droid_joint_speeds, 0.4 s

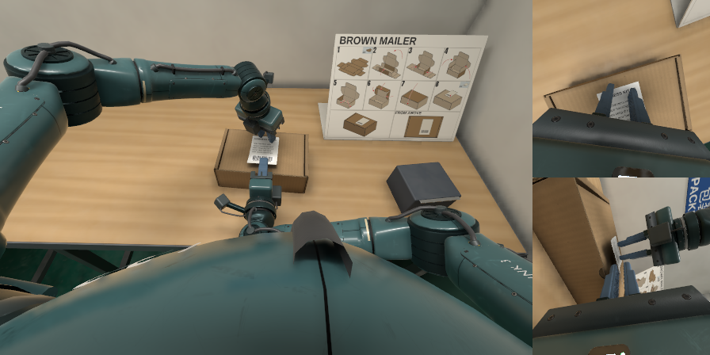R joints 49 3 -106 84 -36 -86 17, 480 80 101, 99 11 -11, 11 2 99, 10. L joints 81 22 -103 72 78 -56 30, 591 91 96, 28 -14 -95, -43 -90 1, 26. Torso joints 462. Base. Head 9 54. Camera 101 12 581, 58 9 -81, 16 -99 0

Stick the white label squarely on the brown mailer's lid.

[-0.11, -0.05, -0.07, 0.07, -0.09, -0.17, -0.03, 0.91, 0.00, 0.00, 0.00, 0.00, 0.00, 0.00, 0.00, 0.76, -0.002, 0.000, 0.000, 0.000, 0.00, 0.00]
